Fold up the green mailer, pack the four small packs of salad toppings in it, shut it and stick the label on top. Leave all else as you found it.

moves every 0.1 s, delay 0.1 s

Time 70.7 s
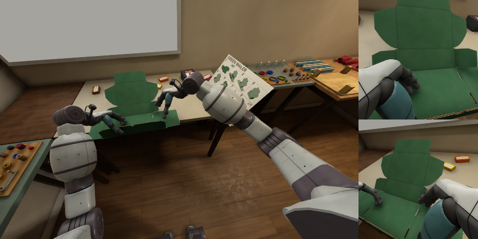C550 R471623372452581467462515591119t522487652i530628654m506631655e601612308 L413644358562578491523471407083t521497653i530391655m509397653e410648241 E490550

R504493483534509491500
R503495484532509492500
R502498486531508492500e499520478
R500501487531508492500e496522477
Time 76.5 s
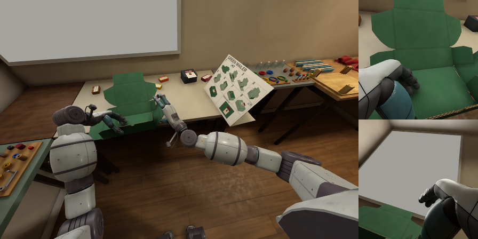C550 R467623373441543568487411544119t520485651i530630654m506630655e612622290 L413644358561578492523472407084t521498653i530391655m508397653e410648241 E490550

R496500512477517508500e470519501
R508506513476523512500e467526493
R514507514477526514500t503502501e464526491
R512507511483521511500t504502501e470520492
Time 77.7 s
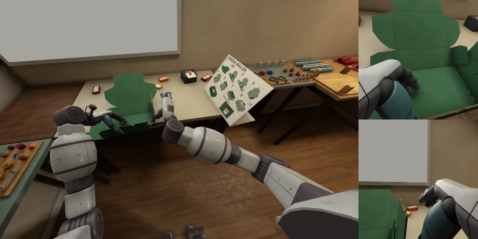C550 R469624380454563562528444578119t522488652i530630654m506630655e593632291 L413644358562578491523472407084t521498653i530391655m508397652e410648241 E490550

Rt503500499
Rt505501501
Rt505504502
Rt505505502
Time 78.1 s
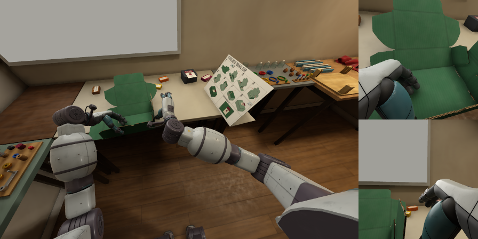C550 R469625380454563562528444578119t523487651i530630654m506630655e593632291 L413644358562578491523472407084t521498653i530391655m508397652e410648241 E490550

Rt502504501
Rt501501500
Rt500500499
Rt500500499
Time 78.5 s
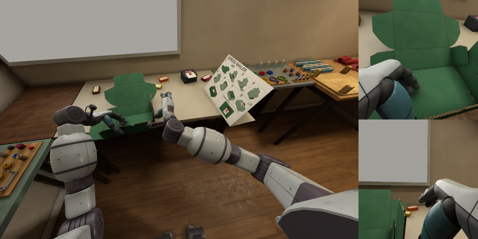C550 R469624380454563562528444578118t524492653i530630654m506630655e593632291 L413644358562578491523472407084t521498653i530391655m508397652e410648241 E490550

Re495508493
Rt502500501e488518481
Rt501501501e482525471
Re478526468
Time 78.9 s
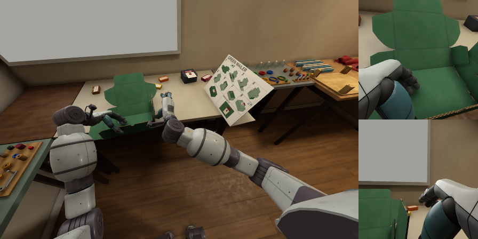C550 R469624380454564562528444578117t523492653i530630654m506630655e591635287 L413644358562578492523472407084t521498653i530391655m508397652e410648241 E490550

Re476525467
Re474523467
Re472522467
Rt501499499e470520467
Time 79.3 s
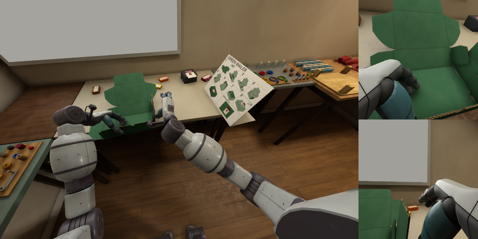C550 R469624380454564562528444578116t522493653i530630654m506630655e582645274 L413644358562578491523472407084t521498653i530391655m508397652e410648241 E490550

Re469518466
Rt501498499e467516467
Re465515467
Re469512472
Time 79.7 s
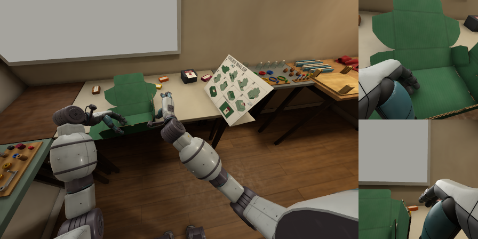C550 R469624380454564562528444578117t522493652i530630654m506630655e570653261 L413644358562578491523472407084t521498653i530391655m508397652e410648241 E490550

hold
R499501501
hold
hold
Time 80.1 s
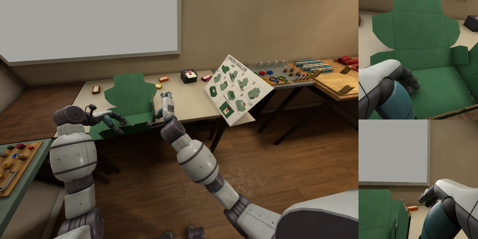C550 R469624380454564562528444578117t522492652i530630654m506630655e562656254 L413644358562578491523472407084t521498653i530391655m508397652e410648241 E490550

hold
R497506513494500508500e506495516
R496512526487499516500e516489535
R497515533484498519500t502499500e518486540
R498516533483498519500e508490530
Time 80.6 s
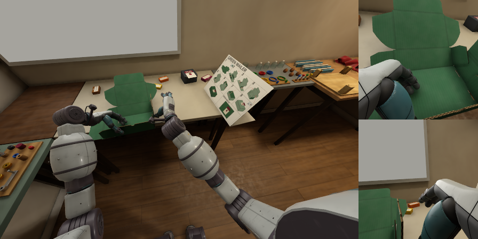C550 R468626385447563556533454582118t522492652i530630654m506630655e565654261 L413644358562578492523472407084t522497653i530391655m508396653e410648242 E490550

R497514531484499519500e497493521
R496514530484499519500e493494518
R496515531484499519500e493494518
R496516532484498519500e495492520
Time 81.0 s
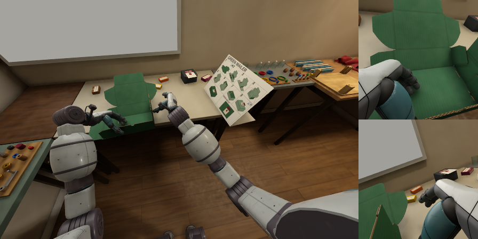C550 R466632397428557540539486591118t522491652i530630654m506630655e566650272 L413644358562578492523472407084t521498653i530391655m508397653e410648241 E490550

R494517531484495519500t502500500e502488525
R491515529485491518500e505486528
R489511521489485514500e514481532
R487508513494480509500e522475537
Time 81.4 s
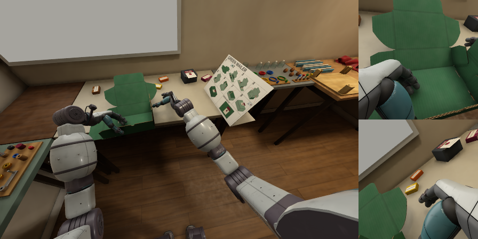C550 R462638408412542521531518593118t523491652i530630654m506630655e567645282 L413644358562578491523472407084t521498653i530391655m508397653e410648241 E490550

R487505511497479507500e515475535
R486506509497477506500e495481530
R483504506498474504500t501500500e478484529
R480503503499472503500t499500500e470479534
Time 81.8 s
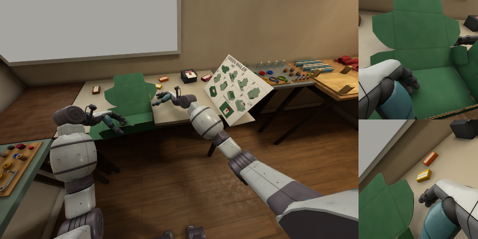C550 R456640412405531490498527596118t523491652i530630654m506630655e570635296 L412644358561578491523472407084t521498653i530391655m508397653e410648241 E490550

R481501498499474502500t499500500
R487500491499479502500
R494501484500486501500
R500500479
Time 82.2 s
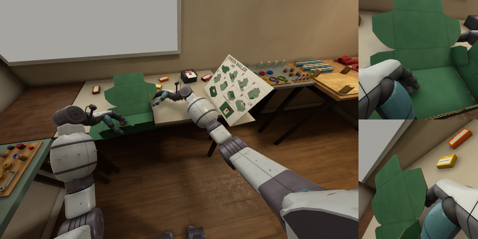C550 R450640409414526455462528588118t522491652i530630654m506630655e560627308 L413644358562578491523472407084t521498653i530391655m508397653e410648241 E490550

R504500476e510515482
R506501476499500500500e511517479
R506500477
R505501477
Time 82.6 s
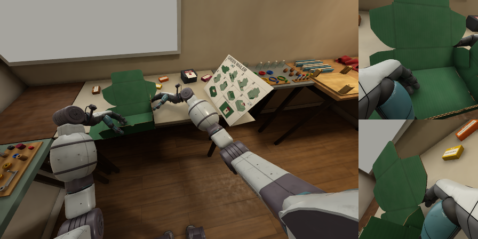C550 R451640399417526451457527586118t522491652i530630654m506630655e563632303 L412644358562578492523472407084t521498653i530391655m508397653e410648241 E490550

R504499477
R504498478498500500500
R503494484495500499500i499499500
R500488491492501498500
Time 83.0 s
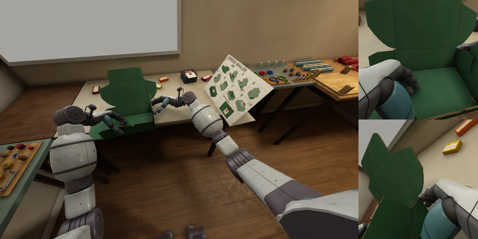C550 R454639389417525451458528586119t522491652i530631653m506630655e569636296 L413644358562578491523472407084t521498653i530391655m508397653e410648241 E490550

R496484497490501497500i500498501
R494484500491502497500
R491488500495506498500i501497501
R487494496500512500500
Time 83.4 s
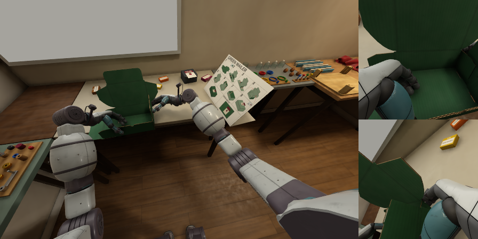C550 R453633387416522450461540583119t522491652i529631653m506631654e571634298 L413644358562578491523471407084t521498653i530391655m508398653e410648241 E490550

R486500495505518500500t501500500m500499500
R487505497511521497500
R492507497512523494500t502501500
R500505495509524491500
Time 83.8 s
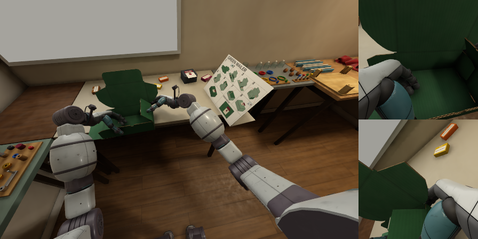C550 R449632387408526471482536592119t522489651i530629654m506630655e572640289 L412644358562578491523471407084t520498653i530391655m508398653e410648241 E490550

R507504495506525490500i501499500e483522463
R509504494503526487500i501498500e480518469
R510506490497529484500i500499500e484508487
R510504490493529483500t498502500i500502500e491499506
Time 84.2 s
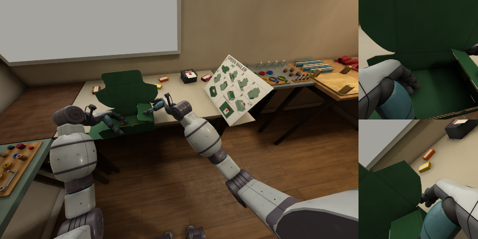C550 R451633386409541506519528594119t525490651i530627654m506630655e566648276 L413644358562578491523471407084t521498653i530391655m508397653e410648241 E490550

R506503495495519489500t497502500e495496510
R501503500
hold
hold
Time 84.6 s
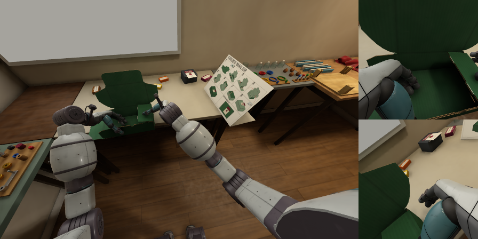C550 R455634383421554527548529583119t524490651i530630654m506630655e564647278 L413644358562578491523471407084t521498653i530391655m508397653e410648241 E490550

Rt497502501
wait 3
Rt497502500
hold
Rt496501500
hold
hold
Rt496502500
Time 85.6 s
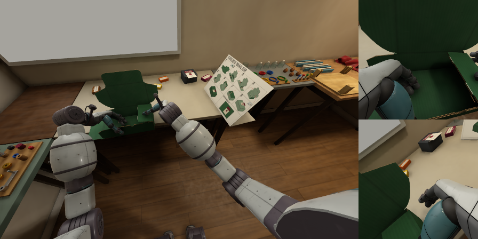C550 R455634384421555527548529583119t523490651i530629654m506630655e564647278 L413644358562578491523471407084t521498653i530391655m508398653e410648241 E490550

hold
hold
hold
hold
hold
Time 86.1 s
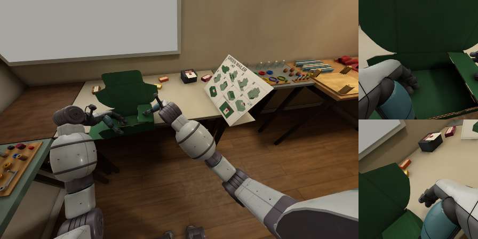C550 R455634383421555527548529583119t522491651i530629654m506630655e564647278 L413644358562578491523471407084t521498653i530391655m508398653e410648241 E490550

Rt496501500
hold
hold
hold
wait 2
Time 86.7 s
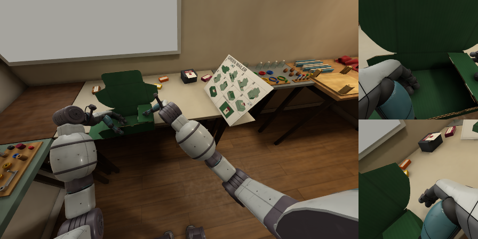C550 R455634384421555527548529583119t522491651i530629654m506630655e564647278 L413644358562578491523471407084t521498653i530391655m508398653e410648241 E490550

hold
hold
Rt497501500
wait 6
R500503501
hold
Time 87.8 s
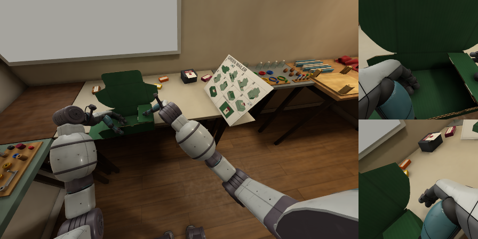C550 R455634383421555527548529583119t522491652i530629654m506630655e564647278 L413644358562578491523471407084t521498653i530391655m508398653e410648241 E490550

hold
hold
hold
hold
Rt498501500
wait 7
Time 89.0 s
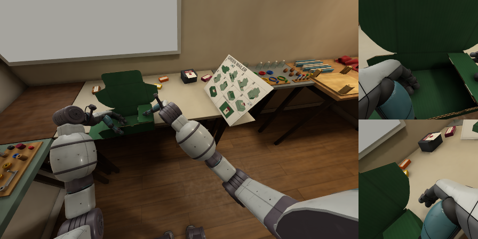C550 R455635383421555527548529583118t522491651i530629654m506630655e564647278 L413644358562578491523471407084t521498653i530391655m508398653e410648241 E490550

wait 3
R498503495499503498500t498511503i499496501m500498500
R497503488498505498500t499512502i499493501m500495500e498501500
R497503489497505498500t499509501m500495500e502497507
R498503495496504497500i500496500m500495500e502495511
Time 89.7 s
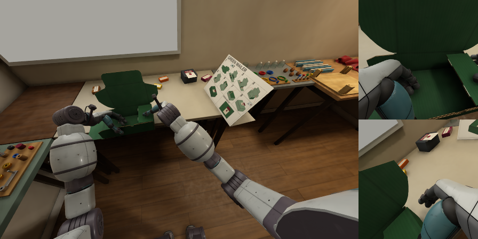C550 R455635381423556529551529581107t523499654i530625655m506628655e563648277 L413644358562578491523471407084t521498653i530391655m508398653e410648241 E490550

R499503498496503497500t497503500i500496500m500495500e497496508
R498503498496503497500t497503500i500496500m500495500
R498502498496503497500t497504500i500496500m500495500e495497507
R498503498496504497500i500496500m500495500e499495510
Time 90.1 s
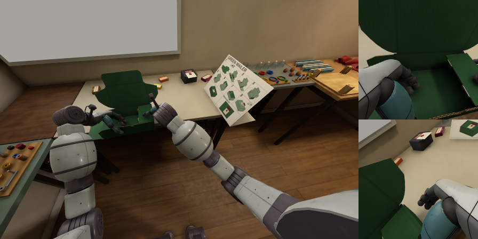C550 R455635379426560530557532576096t525503654i529618655m506621654e562646280 L413644358562578491523471407084t521498653i530391655m508398653e410648241 E490550

R499503498496504497500t497504500i500496500m500495500e500494511
R499504497496504497500i500496500m500495500e499495511
R498503498496504497500i500496500m500495500e499495512
R498504498496504497500t496504500i500496500m500495500e498494511
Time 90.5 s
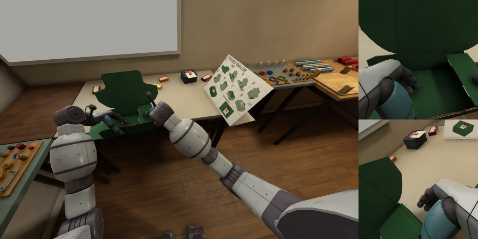C550 R455636377430564530562535570088t526506654i529613655m506615654e562644285 L413644358562578491523471407084t521498653i530391655m508398653e410648241 E490550

Ri501496500m500495500e499496507
Ri501496500m500495500
Rt496504500i500496500m500495500
R498504501500500499500i500496500m500495500
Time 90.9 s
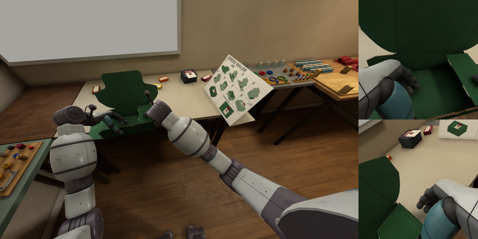C550 R455636376432566530565537567081t526507654i530608655m506608654e561643288 L413644358562578491523471407084t521498653i530391655m508397653e410648241 E490550

Ri500496500m500495500
R497503498499502498500i500496500m500495500e498498503
R496502494497504498500t495504500i500495500m500495500e495496508
R495501493495504497500t495504500i500495500m500495500e494495510
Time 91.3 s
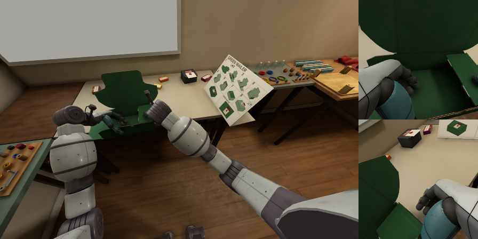C550 R455636376432567531566537565074t526508654i530603655m506602655e561643288 L413644358562578491523471407084t521498653i530391655m508397653e410648241 E490550

R496502495495504497500t495504500i500495500m500495500e495494511
R497503497496504498500i500495500m500495500e497493511
R498504497496504498500t496504500i500495500m500495500e498494510
R497505498496504498500t496504499i500495500m500495500e496494511
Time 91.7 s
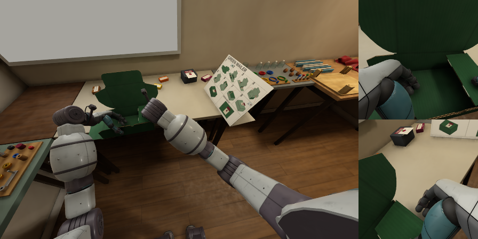C550 R454635373435570531571540558064t525512654i530597655m506596655e559640292 L413644358562578491523471407084t521498653i530391655m508398653e410648241 E490550

R496505498496505498500t495504499i500494500m500495500e495494511
R497505498495505498500t495505500i500494500m500495500e492495508
R496505498495505497500t495506500i500494500m499495500
R496506498495505497500t495506500i500494500m499495500
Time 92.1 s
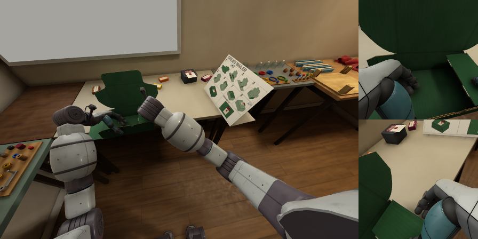C550 R454635372438572531575543550055t526514653i530589655m506589655e557638296 L412644358562578491523471407084t521498653i530391655m508397653e410648241 E490550

R496507497495506498500t496507500i500494500m500495500
R495508498496505497500i500499500m501500500
R494508499497504495500t495507500
Rt495508499m500500499
